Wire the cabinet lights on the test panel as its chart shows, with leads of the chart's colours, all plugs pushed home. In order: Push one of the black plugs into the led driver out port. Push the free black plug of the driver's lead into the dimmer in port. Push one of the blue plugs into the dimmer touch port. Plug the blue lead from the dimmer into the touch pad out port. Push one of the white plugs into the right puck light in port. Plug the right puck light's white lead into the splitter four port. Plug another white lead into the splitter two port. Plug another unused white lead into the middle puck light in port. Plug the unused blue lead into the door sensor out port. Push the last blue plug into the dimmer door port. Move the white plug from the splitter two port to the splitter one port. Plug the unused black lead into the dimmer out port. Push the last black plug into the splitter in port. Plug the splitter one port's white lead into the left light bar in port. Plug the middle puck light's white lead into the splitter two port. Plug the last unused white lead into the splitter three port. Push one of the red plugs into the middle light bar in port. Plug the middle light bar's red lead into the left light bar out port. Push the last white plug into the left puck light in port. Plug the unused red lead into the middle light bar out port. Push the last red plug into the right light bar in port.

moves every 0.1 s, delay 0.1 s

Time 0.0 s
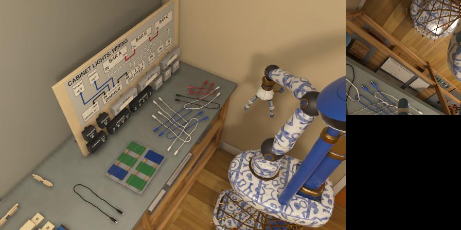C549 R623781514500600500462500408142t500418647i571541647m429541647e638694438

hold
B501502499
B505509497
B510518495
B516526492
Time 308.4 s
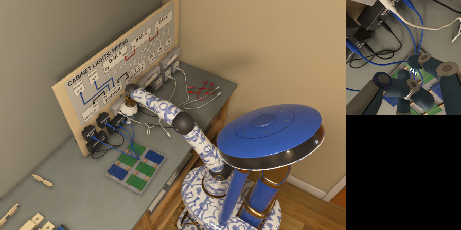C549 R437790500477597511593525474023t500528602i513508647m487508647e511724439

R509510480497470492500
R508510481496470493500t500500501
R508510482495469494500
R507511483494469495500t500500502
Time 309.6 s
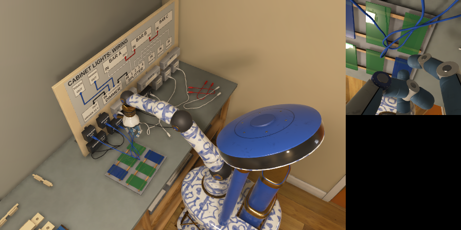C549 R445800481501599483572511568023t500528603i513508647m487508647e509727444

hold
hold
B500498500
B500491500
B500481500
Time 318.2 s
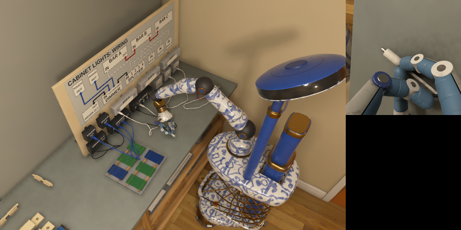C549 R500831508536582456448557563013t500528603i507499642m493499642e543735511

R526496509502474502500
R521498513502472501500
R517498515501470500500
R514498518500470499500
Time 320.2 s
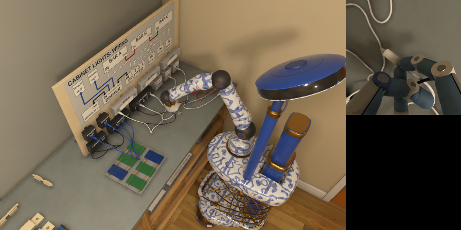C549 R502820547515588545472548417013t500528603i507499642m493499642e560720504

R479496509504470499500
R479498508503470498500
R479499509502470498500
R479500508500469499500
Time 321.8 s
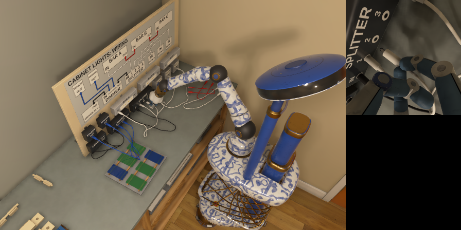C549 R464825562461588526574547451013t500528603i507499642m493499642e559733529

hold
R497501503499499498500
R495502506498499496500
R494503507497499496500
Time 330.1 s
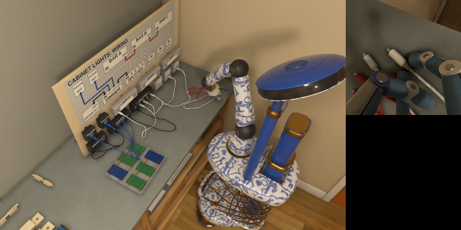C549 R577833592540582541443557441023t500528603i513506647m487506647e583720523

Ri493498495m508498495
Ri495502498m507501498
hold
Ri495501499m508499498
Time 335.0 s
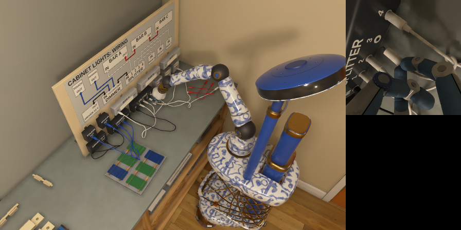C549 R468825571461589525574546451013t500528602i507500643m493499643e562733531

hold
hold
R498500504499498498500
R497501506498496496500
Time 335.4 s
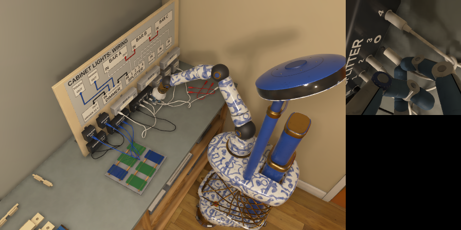C549 R468825571461589525574546451013t500528602i507501643m493499643e561734532

R496501507498496497500
R496500506498498498500
R496500504499499499500
R496500503
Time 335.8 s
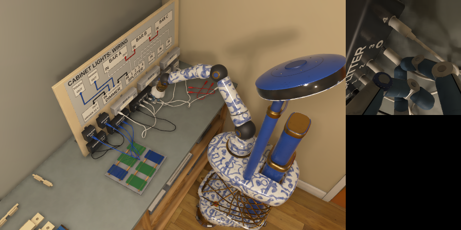C549 R467826573464591521578542454012t500528602i507501643m493499643e561737535

R495500503
R494499504
hold
R497500502
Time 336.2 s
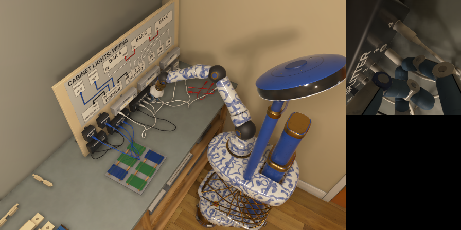C549 R465826574465591521579541454013t500528602i507503643m493502643e559740536

hold
hold
R499500501
hold
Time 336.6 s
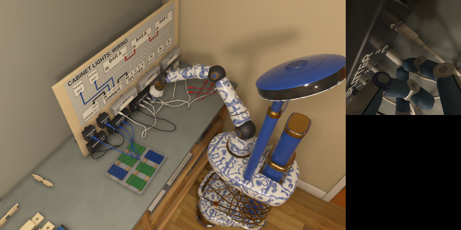C549 R465826574465591521579541454013t500528602i507504643m493503643e559740536

R496499503
R494497504
R492497505
R491498506
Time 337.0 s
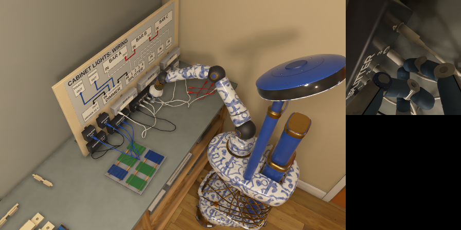C549 R464825575465591521579541454015t500528602i507506644m493505644e558741536

R489498506
R489499506i488490492m514491490
R492500505m514490490
Ri488490492m514490490
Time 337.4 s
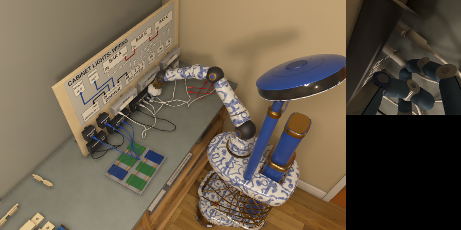C549 R462824576465592520579540453019t500528602i507510644m493509645e556743537

hold
Rt500500499
Rt500499498i503501499m498500499
Ri508504499m492504499
hold
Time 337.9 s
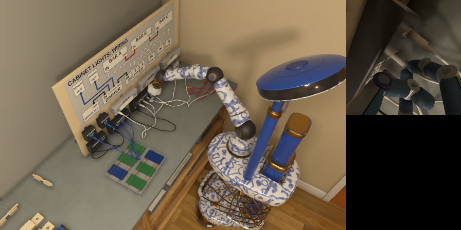C549 R461824577465591521579541454022t500528601i508512644m492511645e556743537

Ri509503499m491502499
Rt500501501i505501501m495501501
Ri501497502m499498502
Rt500501502i498495503m502496503
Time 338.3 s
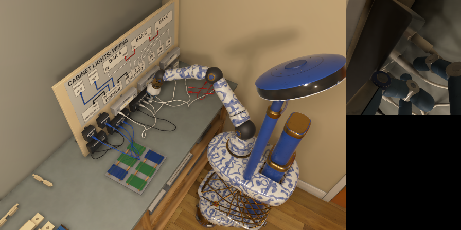C549 R460824578464591521579541454032t500528601i517515644m483514644e556743537

Ri498495502
Ri498496501m502497501
Rm501498500
hold
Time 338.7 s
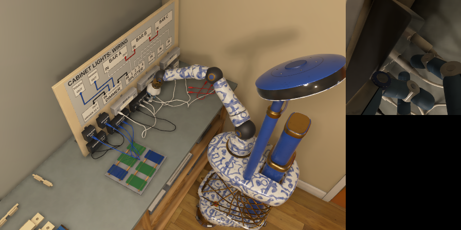C549 R460824578464591521578541454027t500529602i515509646m485509647e556743537

Ri500499500
hold
R502498499
R510490494
R520479490
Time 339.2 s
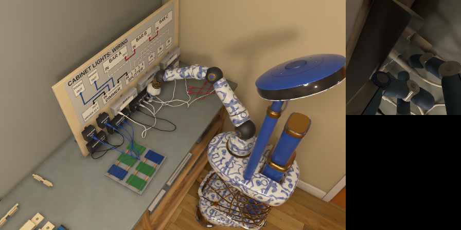C549 R461824577464591521578541454026t500529602i515509646m485509647e556743537

R531472488499501500500
R537471491498504500500
R535476495495510502500
R529482498492517504500
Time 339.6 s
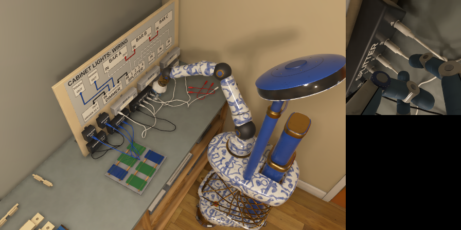C549 R472814573464591521577542452027t500529602i515509646m485509647e567731532

R525487501488525506500
R524489503486531507500
R524491504484535508500
R523493504483536509500
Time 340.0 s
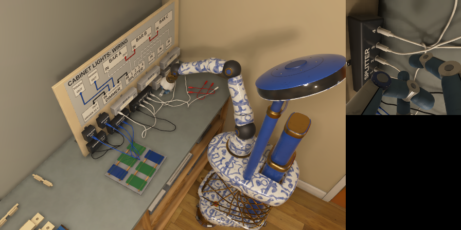C549 R483808573463591520551538423026t500529602i515509646m485509647e576724527

R521494505483537509500
R519495505482537508500
R518496505482537508500
R518497505482536509500
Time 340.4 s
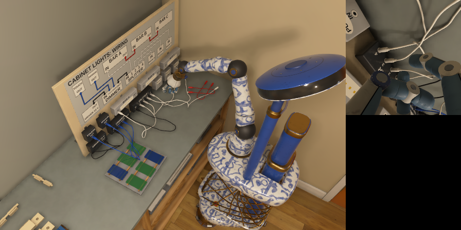C549 R493805575460590518491516402026t500529602i515509646m485509647e582719521

R517497504482536509500
R516498505482537508500
R515498504482536507500
R514499504481536508500
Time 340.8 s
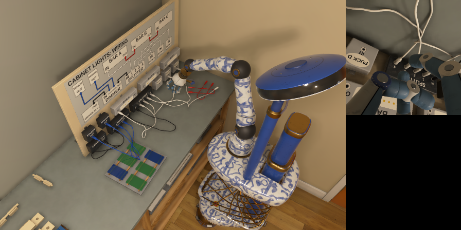C549 R500804577458589517446491416026t500529602i515509646m485509647e584717518

R514499505481536508500
R514500505481536508500
R514499504481536507500
R514499504480536507500
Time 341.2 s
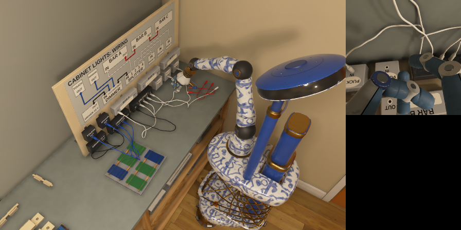C549 R506803579456588516413462468026t500529602i515509646m485509647e586715514

R513500504480535507500
R512500505480535508500
R512500505480536507500
R512500505480536507500
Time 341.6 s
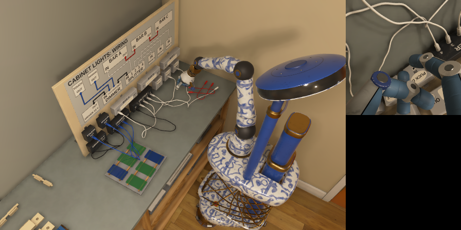C549 R512803580453587514417451528027t500529602i515509646m485509647e587715513

R511501505480535507500
R512501505479535507500
R512501505478536506500
R511501506478536506500
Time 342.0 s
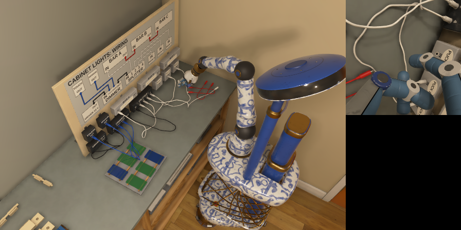C549 R517804582451586513451461578026t500529602i515509646m485509647e587714512

R510501506479535506500
R511502507479534506500
R511502507478535506500
R511502507478535506500
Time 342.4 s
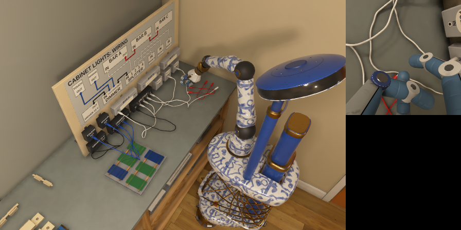C549 R522804585449585511501487599027t500529602i515509646m485509647e587715513

R511502507478535506500
R511503508478534506500
R511503509477534506500
R512504509477535505500
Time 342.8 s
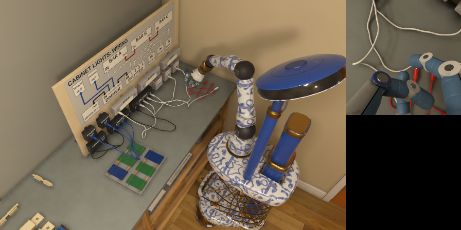C549 R526805588447584510549521585026t500529602i515509646m485509647e587715515

R513505509477534505500
R513506509477534505500
R513507511477533505500
R514509511478531504500
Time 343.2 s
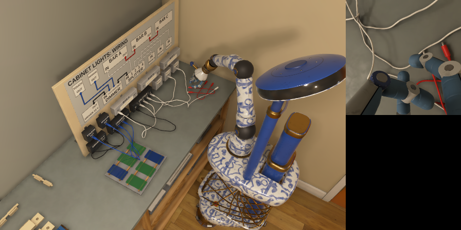C549 R532807592445583509579548539026t500529602i515509646m485509647e587717518

R514510511481527503500
R513511510485522503500
R514517511490515502500
R516524511494508501500
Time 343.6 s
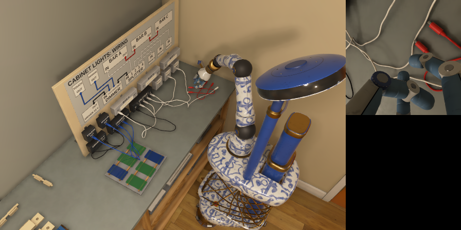C549 R537812596443582508582557495026t500529602i515509646m485509647e587719524

R513527509
R507526505500501500500
R503516502
hold
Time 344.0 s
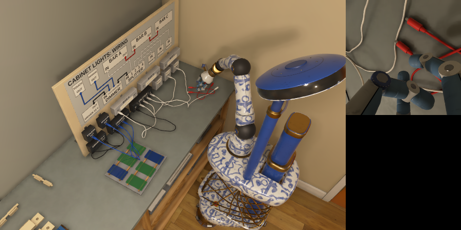C549 R542823600443582508581557489026t500529602i515509646m485509647e587723530

R500500500500500500500
hold
R499501500
R493506501500498500500
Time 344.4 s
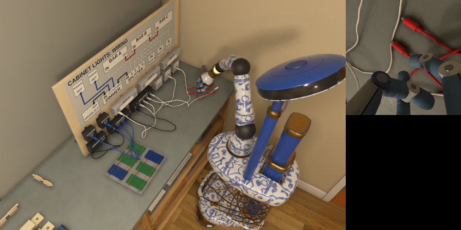C549 R542824600443582508581557489027t500529602i515509646m485509647e587723530

R486511501500496500500
R484514501500496500500
R488514501
R492513501
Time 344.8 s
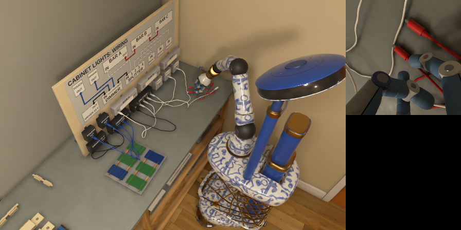C549 R537828600443582505582557492026t500528602i515509646m485509647e585726533

R495511500
R497509500
R499508500
R500505500
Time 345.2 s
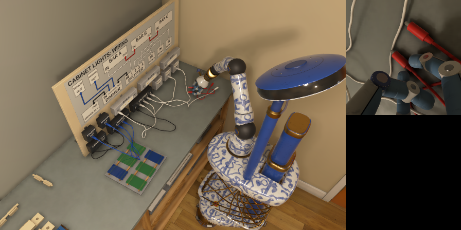C549 R535833600443582505582557492027t500529602i515509646m485509647e583728536

Ri501501501
Ri501503502m500504501
Ri501505503m499506502
Ri490498500m510498500
Ri483493490m517493491
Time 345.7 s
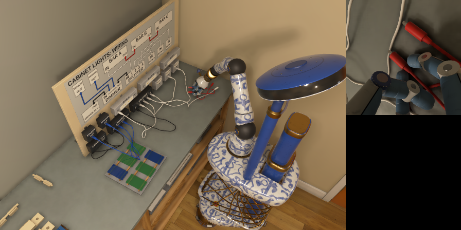C549 R535833600443582506582557492024t500529602i513506647m486507646e583729537

Ri484494490m516493491
Ri489497492m509497493
Ri492501496m507501496
Ri492500496m507502497
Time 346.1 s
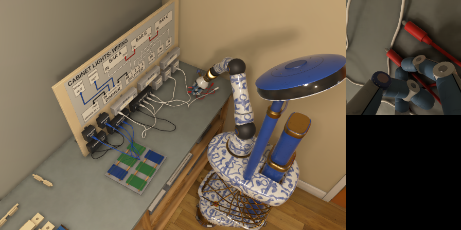C549 R535834600443582505582557492014t500528602i507502643m492502643e583729537

hold
Rm507501497
hold
hold
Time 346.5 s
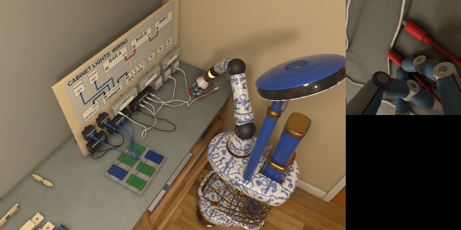C549 R535834600443582505582557492014t500528602i507503643m492503643e583729537

hold
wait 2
Rt500499499i485492489m516493489
hold
Ri484493489m516494489
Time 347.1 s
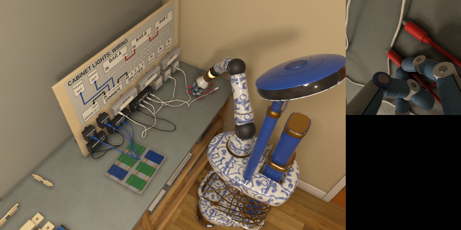C549 R535834600443582505582557492013t500528601i507499642m492499642e583729537

Rt500500501i484498490m515498491
hold
Rm516500491
hold
hold
